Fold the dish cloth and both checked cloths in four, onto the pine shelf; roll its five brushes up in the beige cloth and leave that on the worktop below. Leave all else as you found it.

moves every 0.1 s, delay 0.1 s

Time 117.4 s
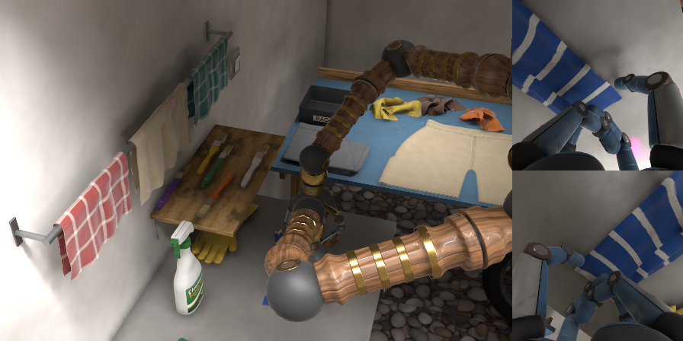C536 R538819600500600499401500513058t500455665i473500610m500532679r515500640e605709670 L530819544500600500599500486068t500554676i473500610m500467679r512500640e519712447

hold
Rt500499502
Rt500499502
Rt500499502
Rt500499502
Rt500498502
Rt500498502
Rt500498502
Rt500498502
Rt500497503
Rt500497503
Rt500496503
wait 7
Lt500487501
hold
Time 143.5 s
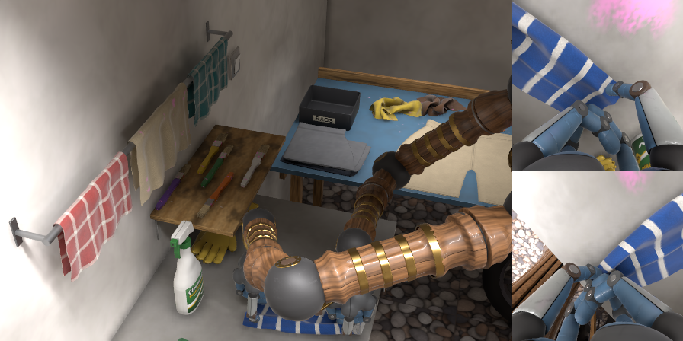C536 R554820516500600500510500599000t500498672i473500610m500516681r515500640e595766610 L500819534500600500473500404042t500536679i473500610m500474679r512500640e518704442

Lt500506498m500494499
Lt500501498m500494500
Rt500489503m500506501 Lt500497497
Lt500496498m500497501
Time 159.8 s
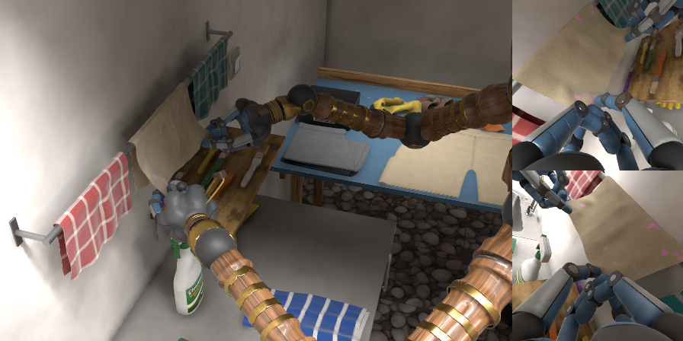C536 R467724587412518457456500590000t500496674i473500610m500512679r515500640e618758649 L450725538457517588590500544000t500505675i473500610m500486680r512500640e547724396

R507496498 L507496499
L505497500
hold
R502499500
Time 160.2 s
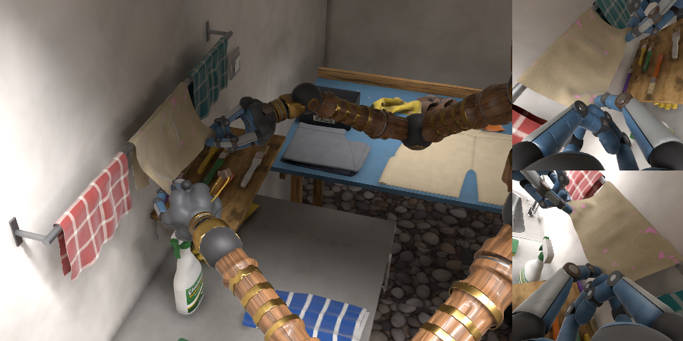C536 R470723586412518457456500590000t500496674i473500610m500512679r515500640e619759649 L452723537457517589590500544000t500505675i473500610m500486680r512500640e548723394

hold
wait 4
R502498500
hold
R502499501
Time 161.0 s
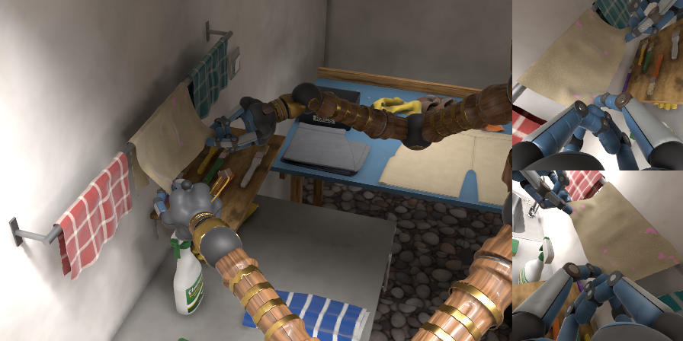C536 R470723586412518457456500590000t500496674i473500610m500512679r515500640e619759649 L452723537457517589590500544000t500505675i473500610m500486680r512500640e548723394

hold
R503498500 L503497500
R504495499 L505494500
R506492499 L506491499
R507490499 L507490499
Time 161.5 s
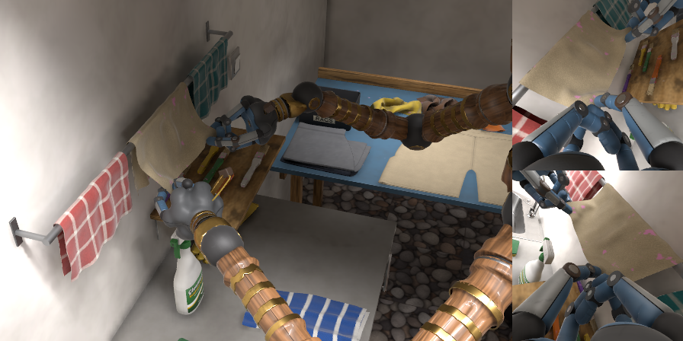C536 R471722586412518457456500590000t500496674i473500610m500512679r515500640e619759649 L453722537457517589590500544000t500505675i473500610m500486680r512500640e548723393

R507489499 L507489499e499492497
R507489498 L508488499e499490496
R508488498 L509487499
R509487498 L509486498
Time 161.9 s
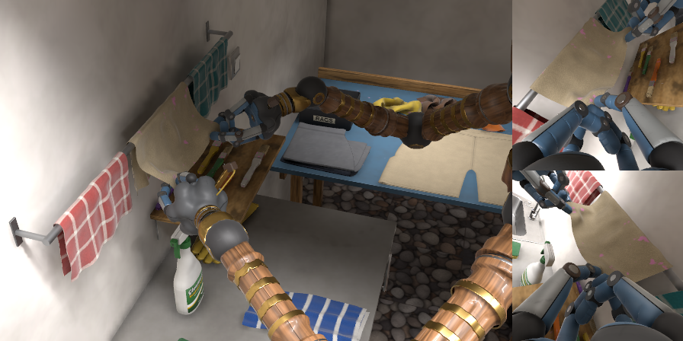C536 R473717585412518457456500590000t500496674i473500610m500512679r515500640e619758649 L456717536457517589590500544000t500505675i473500610m500486680r512500640e549719391

R509486499e497493505 L509485498
R510485498e497492506 L510485498
R511485498 L511484498
R511484498 L512483498
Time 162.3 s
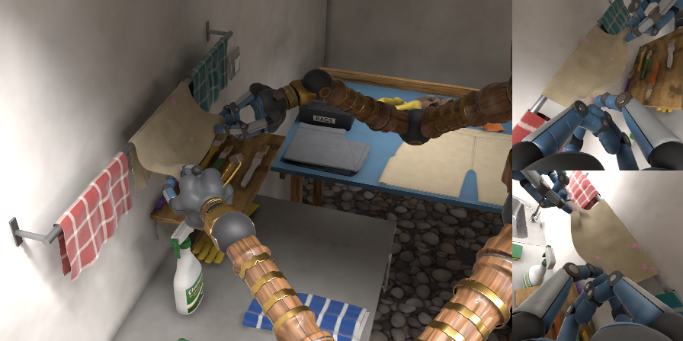C536 R477711584412518457456500590000t500496674i473500610m500512679r515500640e619756651 L459711535457517589590500544000t500505675i473500610m500486680r512500640e550715388

R512483497 L512483498
R512483497 L512483497e501491496
R512483497 L513482497e502490494
R513483497 L514481497e502491495
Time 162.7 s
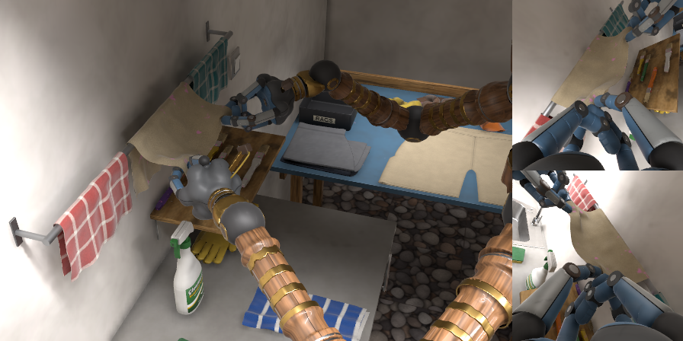C536 R481704582412518457456500590000t500496674i473500610m500512679r515500640e618754652 L464704533457517588590500544000t500505675i473500610m500486680r512500640e551712385

R514482496 L514481497e501492497
R514481497 L514481497e502493496
R514481497 L514481497e502491495
R514481496 L515481497e502489495
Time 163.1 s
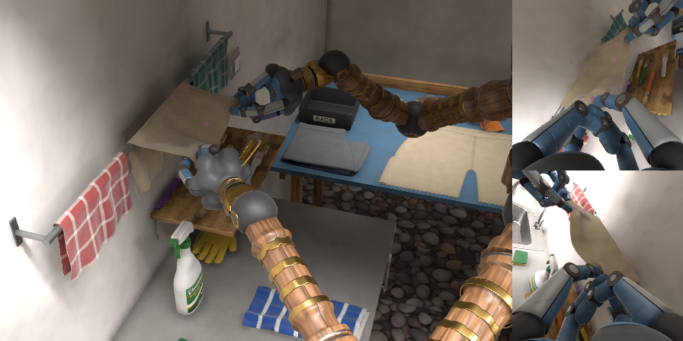C536 R487696581412518457456500590000t500496674i473500610m500512679r515500640e617751654 L469696531457517588590500544000t500505675i473500610m500486680r512500640e553708382

R515481496 L516481497e503491495
R515480496 L516480497e503491495
R515480496 L516480497e503490495
R516480496 L515479496e503490495
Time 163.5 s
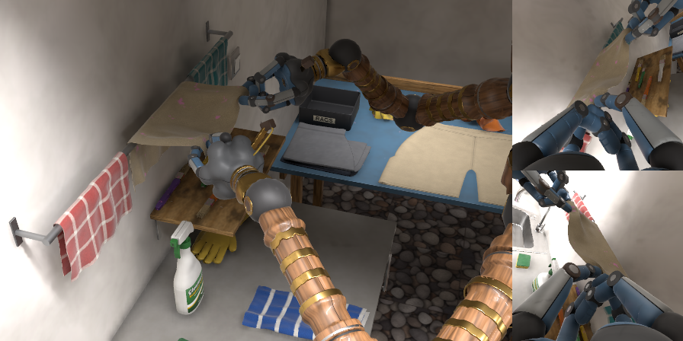C536 R493688578412518457456500590000t500496674i473500610m500512679r515500640e615747657 L475688529457517588590500544000t500505675i473500610m500486680r512500640e555703379

R516480497 L516480496e504490494
R516480496 L516480497e503490495
R516481495 L516481497e503490496
R516482495 L517483496e504491496
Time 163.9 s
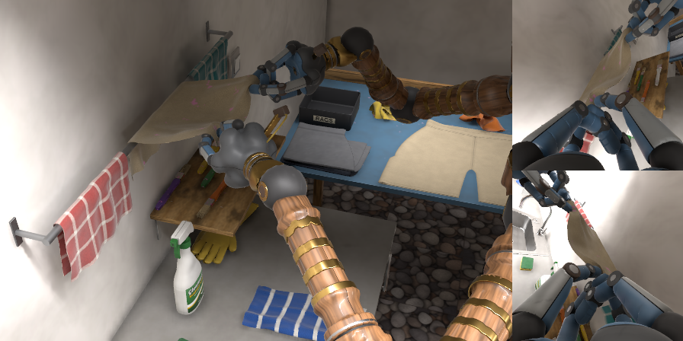C536 R498681577412518457456500590000t500496674i473500610m500512679r515500640e612742659 L481680527457517588590500544000t500505675i473500610m500486680r512500640e558698376

R516484496 L517484496e505492495
R517485496 L517485496e506492494
R517486496 L517486496e505493496
R517488495 L518488496e506495495
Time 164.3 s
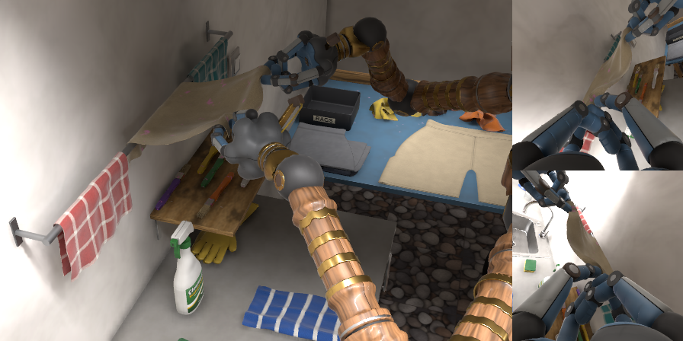C536 R505673574412518457456500590000t500496674i473500610m500512679r515500640e611737661 L487673525457517588590500544000t500505675i473500610m500486680r512500640e561694373

R517489495 L517489496e506496495
R517490495 L517490496e506494496
R517491496 L517490496e506496496
R517491496 L518491496e507498495
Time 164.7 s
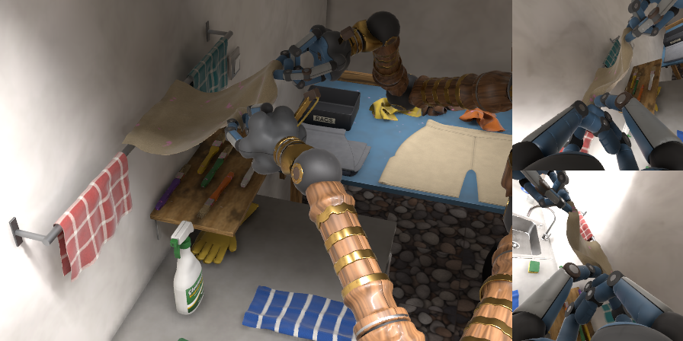C536 R512669572412518457456500590000t500496674i473500610m500512679r515500640e609733663 L494669522457518588590500544000t500505675i473500610m500486680r512500640e565692370

R517492496 L517492496e507498495
R516493496 L516493497e506497496
R515494496 L515494497e506497496
R514495496 L515494497e506498496
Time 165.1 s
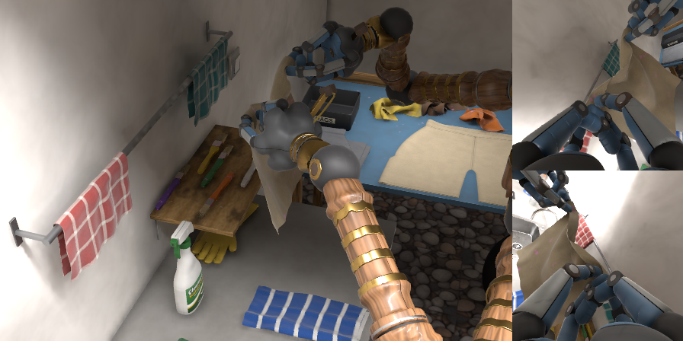C536 R519665569412518457456500590000t500496674i473500610m500512679r515500640e609730664 L502665520457517588590500544000t500505675i473500610m500486680r512500640e569690368

R514495496 L515495497e506498497
R514495497 L513496497e506500496
R513496498 L513496497e505501497
R512497498 L512496498e504498498
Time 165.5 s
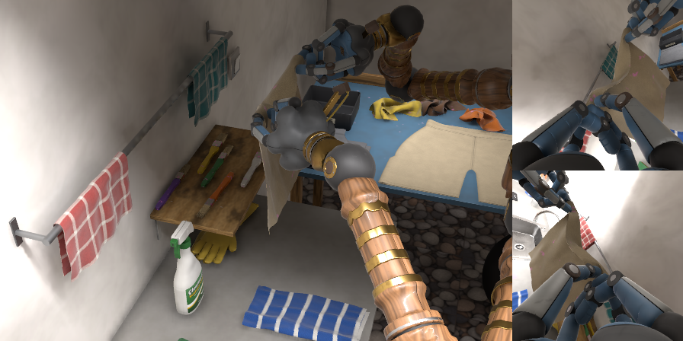C536 R525664567412518457456500590000t500496674i473500610m500512679r515500640e608727665 L507663518457517588590500544000t500505675i473500610m500486680r512500640e573689366

R509497498 L509497499
hold
hold
hold
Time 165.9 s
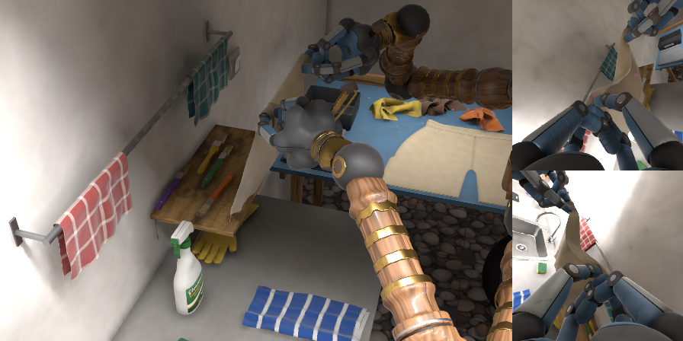C536 R527663566412518457456500590000t500496674i473500610m500512679r515500640e608726666 L510663517457517589590500544000t500505675i473500610m500486680r512500640e575689364

L502499501
hold
R503499501
hold
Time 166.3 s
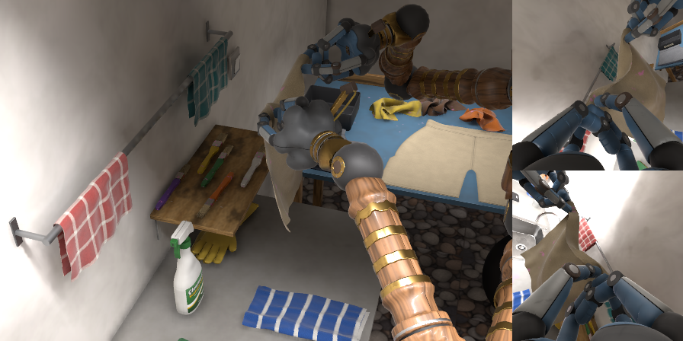C536 R527663566412518457456500590000t500496674i473500610m500512679r515500640e608726666 L510663517457517589590500544000t500505675i473500610m500486680r512500640e575689364

hold
hold
hold
hold
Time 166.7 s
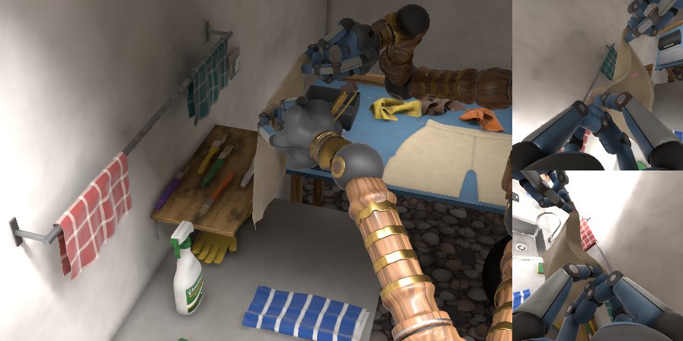C536 R527663566412518457456500590000t500496674i473500610m500512679r515500640e608726666 L510663517457517589590500544000t500505675i473500610m500486680r512500640e575689364

hold
hold
hold
hold
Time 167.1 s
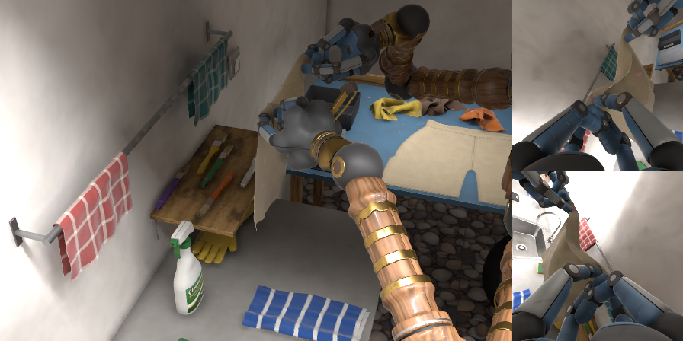C536 R527663566412518457456500590000t500496674i473500610m500512679r515500640e608726666 L510663517457517589590500544000t500505675i473500610m500486680r512500640e575689364

hold
R501502505 L501502504
R501506508 L501505508
R500508511500500499500 L500507510
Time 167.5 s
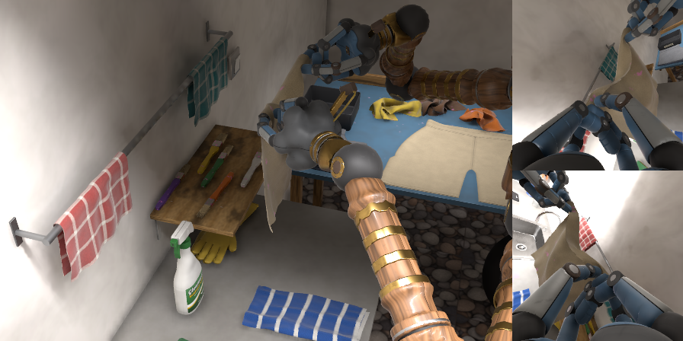C536 R527664568412518457456500590000t500496674i473500610m500512679r515500640e609726666 L509664518457517589590500544000t500505675i473500610m500486680r512500640e574689365

R500508512 L500508511
R500509512e515510503 L500509512499499500500
R500509513e517511503 L499509512
R500510514501500499500e514513500 L499509513499500500500
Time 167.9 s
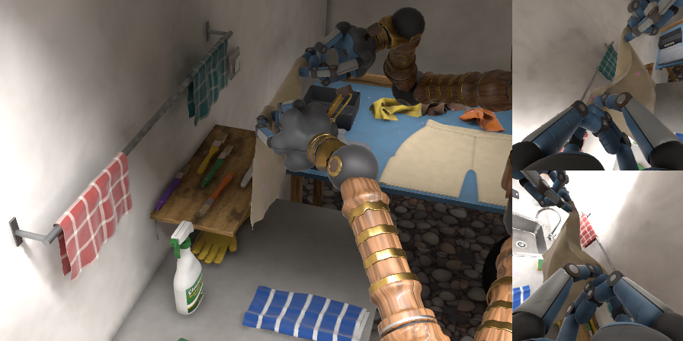C536 R526668572412519457456500590000t500496674i473500610m500512679r515500640e614731667 L508668523456518588590500544000t500505675i473500610m500486680r512500640e570691367

R499511515e514515499 L499511513499500499500
R499512516e517515500 L498512514
R499513516500500499500 L499513515499500500500
R499514517 L499514516499500500500
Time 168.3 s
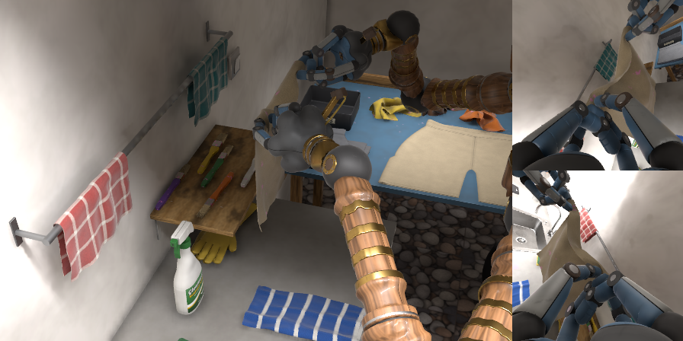C536 R525673579412520457456500590000t500496674i473500610m500512679r515500640e621737667 L507673529457519588590500544000t500505675i473500610m500486680r512500640e564694371

R499514517501500499500 L499514516e484510513
R499515519 L499514517499500499500e483508514
R499516519500500499500 L499515517e483512515
R499516519500500499500 L499516518499499500500
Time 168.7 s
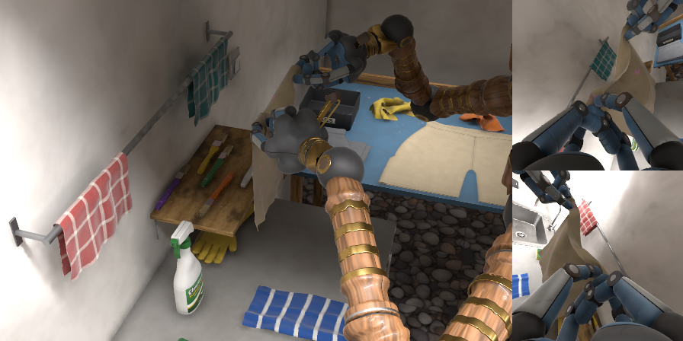C536 R524679586412521457456499590000t500496674i473500610m500512679r515500640e629744666 L506679535457521588590500544000t500505675i473500610m500486680r512500640e557698377

R499516520501500499500 L499517519498499500500
R499517520501500498500 L499517519
R499518520e518512496 L499518519499500500500
R500518520e519512495 L499518519499500499500
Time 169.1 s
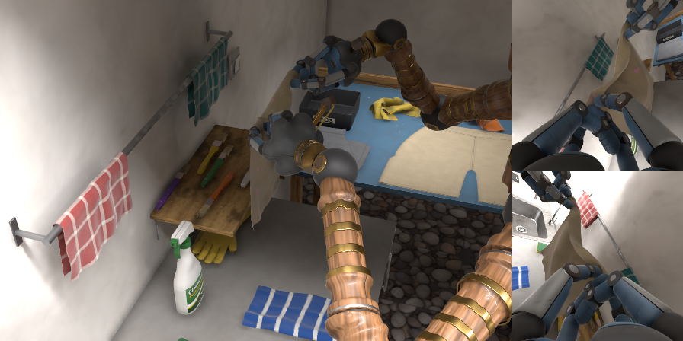C536 R523688596413523457456500590000t500496674i473500610m500512679r515500640e637751664 L505688545457522587590500544000t500505675i473500610m500486680r512500640e550706385

R500518521501500499500 L499518519
R499518521501500498500 L499518519499500500500
R499518521 L499518520498500500500e487512519
R499519522 L499518521e487511521
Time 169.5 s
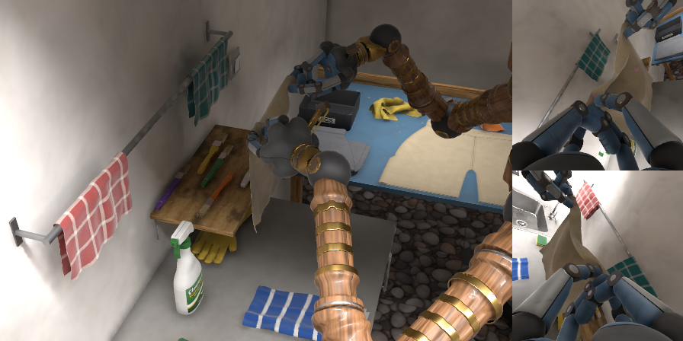C536 R522697605413525457456500590000t500496674i473500610m500512679r515500640e646757661 L504697553458524587590500544000t500505675i473500610m500486680r512500640e544713393

R499519523501500498500 L499518521e488513522
R499518523 L499518521499499499500e488515523
R499517523 L499518522
R499518522501501499500 L499518521499500500500
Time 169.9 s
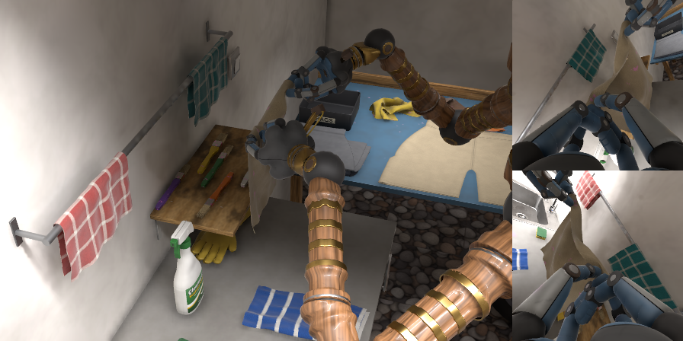C536 R521704614414527457456500590000t500496674i473500610m500512679r515500640e652761659 L503704562457526587590500544000t500505675i473500610m500486680r512500640e539719402

R499518521501501498500 L499518520499500500500
R500517520 L499518519499500499500e493510520
R500518519501500499500 L500518518499500499500e494510518
R501518517501500499500 L501517516499500500500e495510517
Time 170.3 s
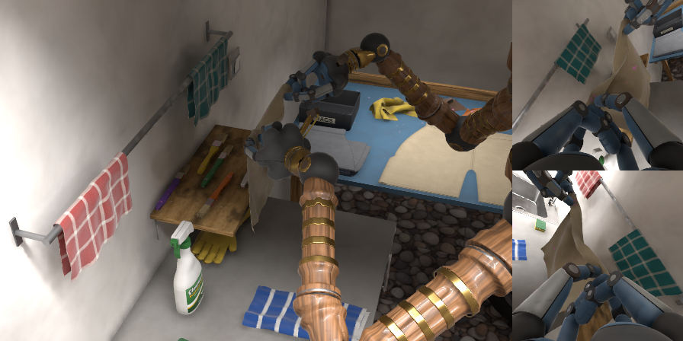C536 R520714625414528458456500590000t500496674i473500610m500512679r515500640e656765655 L501714573458528586590500544000t500505675i473500610m500486680r512500640e536725412

R501517516 L500517515
R501516515501500499500 L501517514499500500500
R501516512501500498500e506502498 L502517512
R502517510e506503497 L502516510499500499500
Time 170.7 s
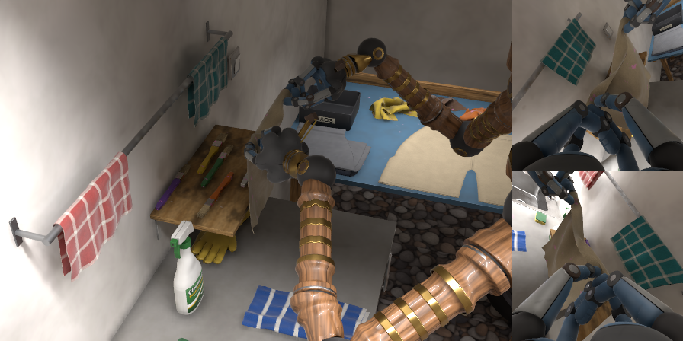C536 R520722633414530458456500590000t500496674i473500610m500512679r515500640e660768652 L501722580458529586590500544000t500505675i473500610m500486680r512500640e535731419

R503516508e505505495 L503516508
R503515507501500499500 L503516506
R503515506501500498500 L503515505499500500500
R503515504 L503514504e501505506
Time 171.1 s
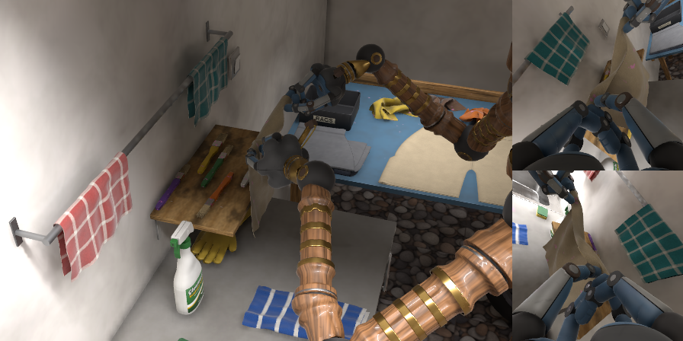C536 R521729637415531458456500590000t500496674i473500610m500512679r515500640e662770650 L502729583458531586590500544000t500505675i473500610m500486680r512500640e536736423

R502515503501500499500 L503515504499500499500e500504505
R502514503501500498500 L502514503498499499500
R502512503 L501513502
R502511502501500499500 L502512501499500500500
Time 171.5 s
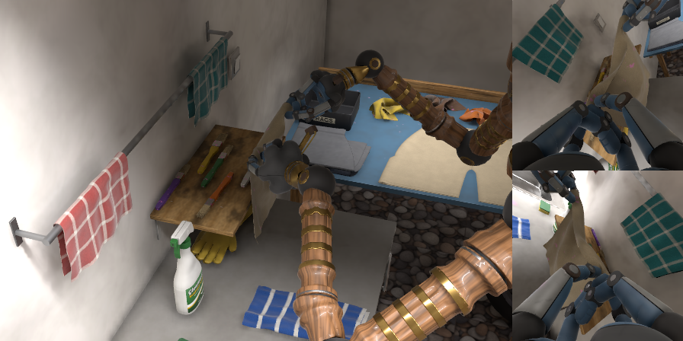C536 R522737639416534458456500590000t500496674i473500610m500512679r515500640e664773647 L503736586458533585590500544000t500505675i473500610m500486680r512500640e536739425

R502510501 L502510501
L502505500
R501501499
hold
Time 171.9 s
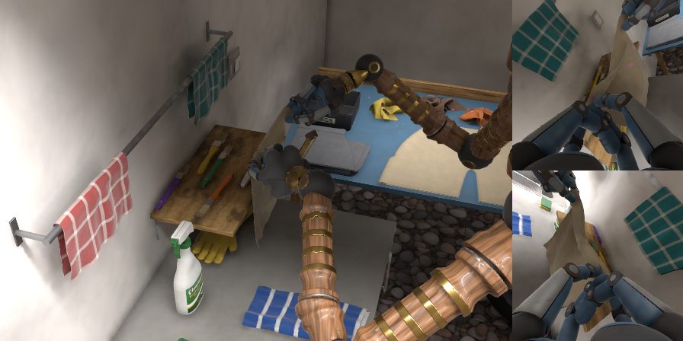C536 R522740640416534458456500590000t500496674i473500610m500512679r515500640e665774645 L503740587458534584590500544000t500505675i473500610m500486680r512500640e538742426

hold
hold
hold
R501499497 L500499498
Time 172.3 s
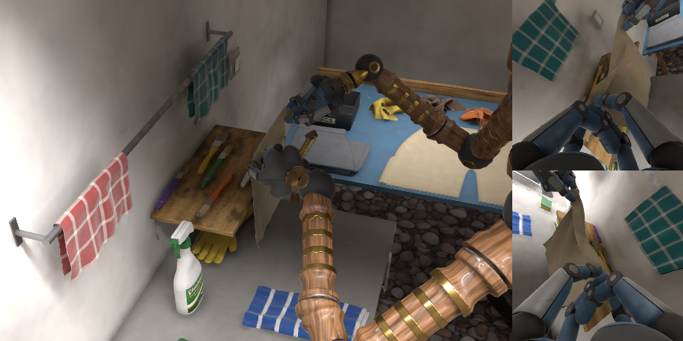C536 R522740640416534458456500590000t500496674i473500610m500512679r515500640e665774645 L503740587458534584590500544000t500505675i473500610m500486680r512500640e538742426

R500499497 L500499497
hold
hold
hold
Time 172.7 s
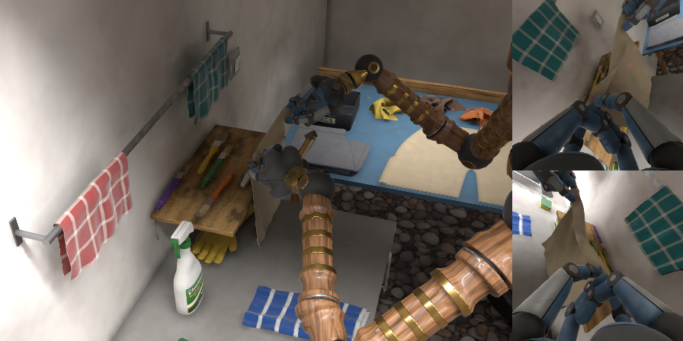C536 R522740639416535458456500590000t500496674i473500610m500512679r515500640e665774645 L503740586458534584590500544000t500505675i473500610m500486680r512500640e538742426

hold
hold
L501499498
hold
hold
